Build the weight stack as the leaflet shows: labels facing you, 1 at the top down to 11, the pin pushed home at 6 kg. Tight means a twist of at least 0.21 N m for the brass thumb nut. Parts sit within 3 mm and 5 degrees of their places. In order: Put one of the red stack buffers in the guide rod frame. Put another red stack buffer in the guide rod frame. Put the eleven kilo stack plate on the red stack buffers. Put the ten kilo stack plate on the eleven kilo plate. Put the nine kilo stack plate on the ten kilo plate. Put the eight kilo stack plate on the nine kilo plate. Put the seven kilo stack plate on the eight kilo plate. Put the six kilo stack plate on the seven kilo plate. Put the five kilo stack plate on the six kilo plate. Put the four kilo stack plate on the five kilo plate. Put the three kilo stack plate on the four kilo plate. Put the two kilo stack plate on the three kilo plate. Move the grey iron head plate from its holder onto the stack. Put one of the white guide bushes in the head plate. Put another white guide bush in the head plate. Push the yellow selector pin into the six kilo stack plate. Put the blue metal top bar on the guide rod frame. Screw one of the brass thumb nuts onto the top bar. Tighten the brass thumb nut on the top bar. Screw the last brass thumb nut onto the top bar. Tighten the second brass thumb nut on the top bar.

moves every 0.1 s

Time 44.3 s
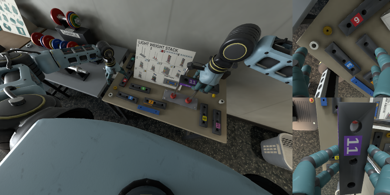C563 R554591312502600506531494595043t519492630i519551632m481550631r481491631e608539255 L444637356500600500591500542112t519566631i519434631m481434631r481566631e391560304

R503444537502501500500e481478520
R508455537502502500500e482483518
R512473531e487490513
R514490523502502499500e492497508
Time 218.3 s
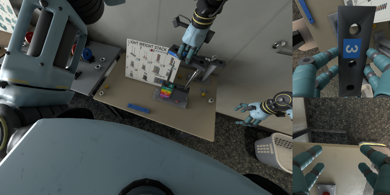C563 R631637287500600500472500404065t519460631i519540631m481540631r481459631e617564214 L537573333503600505560494580043t519549631i519490631m481490631r481549632e459517317

L506508495500477499500
L504509496501480499500i500540468m500540467r500447487
L501510497501485499500
L499511497501491499500
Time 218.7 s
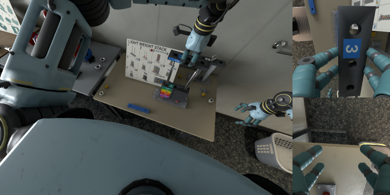C563 R631637287500600500472500404065t519460631i519540631m481540631r481459631e617564214 L539577332502600506538494592043t519549631i519490631m481490631r481549632e462517316

L498510498
hold
hold
hold
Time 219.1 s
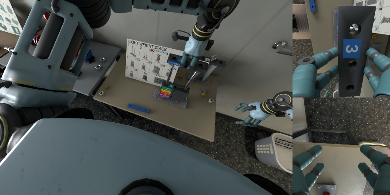C563 R631637287500600500472500404065t519460631i519540631m481540631r481459631e617564214 L539581332502600506535494593043t519549631i519490631m481490631r481549632e462519317

L498497498501500499500
hold
hold
L499499500501499498500
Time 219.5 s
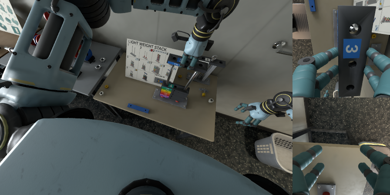C563 R631637287500600500472500404065t519460631i519540631m481540631r481459631e617564214 L539581332502600506535494593043t519549631i519490631m481490631r481549632e462519317

L501502500500499498500
L501508500500499498500
L500512499
L499513499
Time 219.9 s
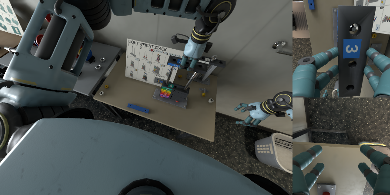C563 R631637287500600500472500404065t519460631i519540631m481540631r481459631e617564214 L540584332503600505534494594043t519549631i519490631m481490631r481549632e462520318

L498512499
L498509499
L498507499
hold
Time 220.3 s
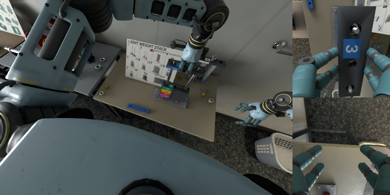C563 R631637287500600500472500404065t519460631i519540631m481540631r481459631e617564214 L540589333503600505534494594043t519549631i519490631m481490631r481549632e463522318

hold
hold
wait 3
L497496498
hold
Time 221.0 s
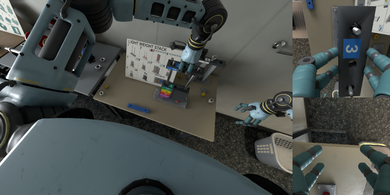C563 R631637287500600500472500404065t519460631i519540631m481540631r481459631e617564214 L540590333503600505534494594043t519549631i519490631m481490631r481549632e462522318

hold
hold
L497506498
L497518499
L497535499
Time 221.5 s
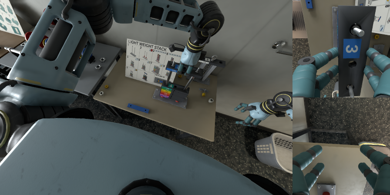C563 R631637287500600500472500404065t519460631i519540631m481540631r481459631e617564214 L540593333504600506534493594043t519549631i519490631m481490631r481549632e462523319

L497548499
L497557499
L497560499
L497559499e513530502
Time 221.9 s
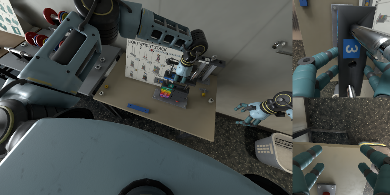C563 R631637287500600500472500404065t519460631i519540631m481540631r481459631e617564214 L540612333503600505534494594043t519549631i519490631m481490631r481549632e464531321

L497556498e513528500
L497545499e512524499
L497532499e508518499
Re500500503 L498520500e507514498
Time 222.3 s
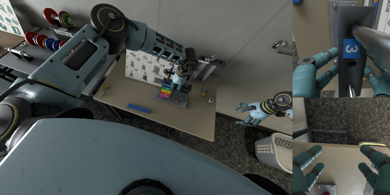C563 R631637287500600500472500404065t519460631i519540631m481540631r481459631e617564214 L540628333504600505534494594043t519549631i519490631m481490631r481549632e468540321

L498513501m500540468r500448487e506508498
L498507500
L498502500
L498499500
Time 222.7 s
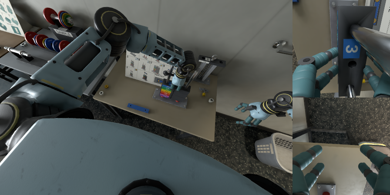C563 R631637288500600500472500404065t519460631i519540631m481540631r481459631e617563214 L540630333503600506534494594043t518549631i519490631m481490631r481549631e469541320

Li500539469
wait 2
Lt500508500i500506496m500507495r500506500
Lt500516499i500492499m500492499r500508500
Lt500516498i500493498r500508499
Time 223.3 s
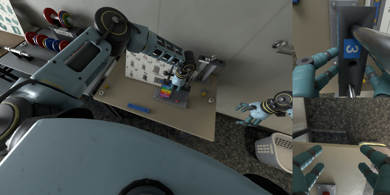C563 R631637288500600500472500404065t519460631i519540631m481540631r481459631e617564214 L540630333504600506534493594055t518558631i519487630m481487630r481554632e469541321

Lt500514497i500492498m500492498r500508499
L499502500t500501500i500495500m500494500r500504500
L499502499t500494501i500499501m500499501r500501500
Lt500492502i500501502m500501502
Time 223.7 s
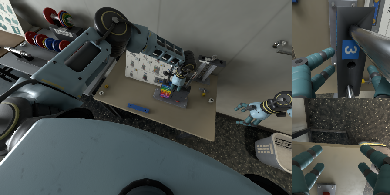C563 R631637288500600500472500404065t519460631i519540631m481540631r481459631e617564214 L540630333504600506534493594064t518562630i519482630m481481630r481559631e469541320

Lt500494501
Lr500499500
hold
hold
L498490498t500494500i500482501m500482500r500494500
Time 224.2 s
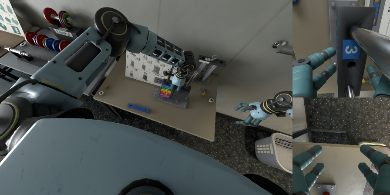C563 R631637288500600500472500404065t519460631i519540631m481540631r481459631e617564214 L540630333504600506534493594058t518558631i519483631m481483631r481557631e469541320

L498479497t500487500i500478500m500478500r500488500
L497466495500503500500i500480500
L496456494500505500500t500488500r500489500
L494444494499510500500t500495500r500490500
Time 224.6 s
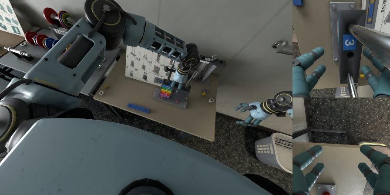C563 R631637288500600500472500404065t519460631i519540631m481540631r481459631e617564214 L539619332504600506537493593065t518543631i519462631m481462631r481545631e467536321

L494435494499513500500t500495500r500495500
L493430495499517501500t500497500r500495500
L491428496499518501500t500495500i500507500m500507500r500495500
L488427499499520501500t500499500i500501500m500501500r500499500
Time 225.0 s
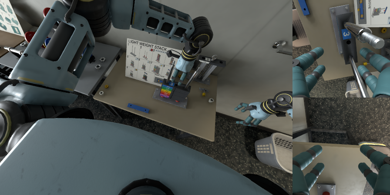C563 R631637288500600500472500404065t519460631i519540631m481540631r481459631e617564214 L538597331505600505553493584059t518539631i519464631m481463631r481539631e461526321

L486427502499522501500t500499500i500499500m500499500r500499500
L482430505499524501500
L479434507498525501500
L475440511498525501500
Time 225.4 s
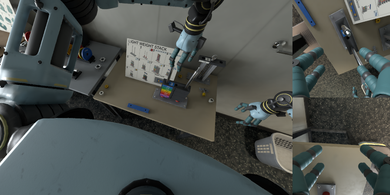C563 R631637288500600500472500404065t519460631i519540631m481540631r481459631e617564214 L532574332505600502574495567061t518539631i519462631m481461631r481539631e454518320

L472447513498525501500
L467454515499525501500
L464462517499525502500e478491499
L460469518499525502500
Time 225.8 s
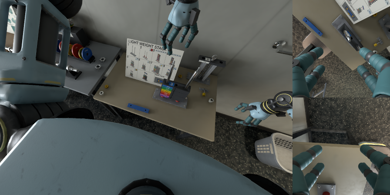C563 R631637288500600500472500404065t519460631i519540631m481540631r481459631e617564214 L522559337504600500590496544061t518539631i519461631m481461631r481539631e446515319

L457476518499526502500
L453483519499526501500
L450488519500525501500
L446495519500525501500
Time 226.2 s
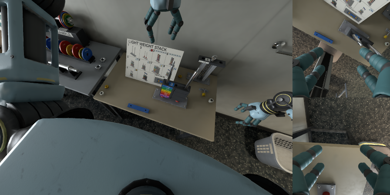C563 R631637288500600500472500404065t519460631i519540631m481540631r481459631e617564214 L507554344503600498599497516061t518539631i519461631m481461631r481539631e436515320

L443501518500525502500
L439507517500525502500
L437513516500525501500e454515494
L435520516500525501500
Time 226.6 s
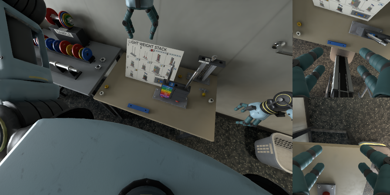C563 R631637288500600500472500404065t519460631i519540631m481540631r481459631e618564214 L488557350501600497599498487061t518539631i519461631m481461631r481539631e422520319

L434525514501525501500
L434531512501524501500
L436535510501523501500
L438539509500521501500
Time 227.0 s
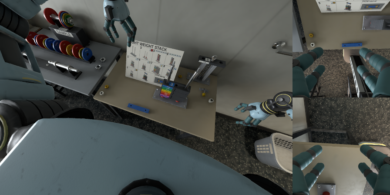C563 R631637288500600500472500404065t519460631i519540631m481540631r481459631e618564214 L466567354500600498592499461061t518539631i519461631m481461631r481539631e406527314

L441542507500521500500
L444547506500520500500
L447550504500519500500
L451553503501518500500
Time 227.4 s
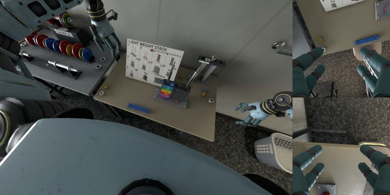C563 R631637288500600500472500404065t519460631i519540631m481540631r481459631e618564214 L448583357500600498581499441061t518539631i519461631m481461631r481539631e393537307

L455553502501517500500
L463547501501514500500
L472538500500511500500
L483524499500507500500
